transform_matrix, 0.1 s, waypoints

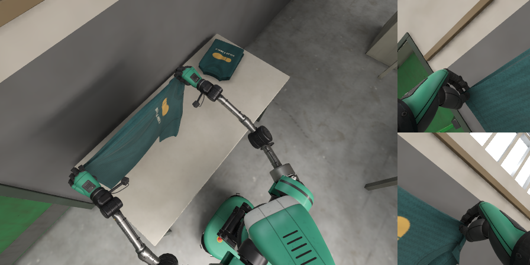R 795 -307 1351, 78 1 -63, 63 1 78, 0, tips 15 45 122, 19 59 125, 5 58 125, -12 53 122, -28 55 109. L 794 306 1349, 78 0 -63, -63 0 -78, 1, tips 18 -43 123, 25 -59 126, 4 -59 126, -13 -52 122, -28 -54 109. Base. Camera 285 169 2248, 24 -31 -92, -78 -62 0
right matrix: -0.010 0.627 0.779 0.795 1.000 0.006 0.008 -0.307 0.000 0.779 -0.627 1.351; gripper: 0.000; thumb: 0.015 0.045 0.122; index: 0.019 0.059 0.125; middle: 0.005 0.058 0.125; ring: -0.012 0.053 0.122; little: -0.028 0.055 0.109
left matrix: 0.001 -0.629 0.777 0.794 -1.000 0.001 0.002 0.306 -0.002 -0.777 -0.629 1.349; gripper: 0.001; thumb: 0.018 -0.043 0.123; index: 0.025 -0.059 0.126; middle: 0.004 -0.059 0.126; ring: -0.013 -0.052 0.122; little: -0.028 -0.054 0.109
base: 0.000 0.000 0.000

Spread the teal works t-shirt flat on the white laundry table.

right matrix: -0.008 0.613 0.790 0.796 1.000 0.006 0.006 -0.307 -0.001 0.790 -0.613 1.357; thumb: 0.019 0.069 0.109; index: 0.020 0.040 0.118; middle: 0.005 0.049 0.121; little: -0.028 0.056 0.109
left matrix: 0.009 -0.618 0.786 0.796 -1.000 -0.003 0.009 0.307 -0.003 -0.786 -0.618 1.355; gripper: 0.000; thumb: 0.019 -0.069 0.108; index: 0.020 -0.039 0.118; middle: 0.004 -0.049 0.121
